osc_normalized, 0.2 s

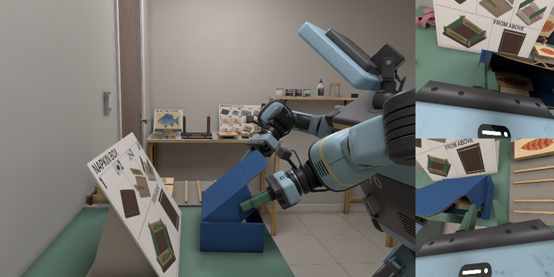R 475 -166 156, 68 24 -69, 19 -97 -16, 37. L 532 73 119, 88 -13 -45, -15 -99 0, 2. Base. Camera 723 748 387, -14 -98 -15, -99 14 1

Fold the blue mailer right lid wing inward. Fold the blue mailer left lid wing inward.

[-0.002, -0.010, 0.004, 0.001, 0.008, 0.007, 0.35, 0.000, 0.000, 0.000, 0.000, 0.000, 0.000, 1.00, -0.001, -0.002, 0.000]
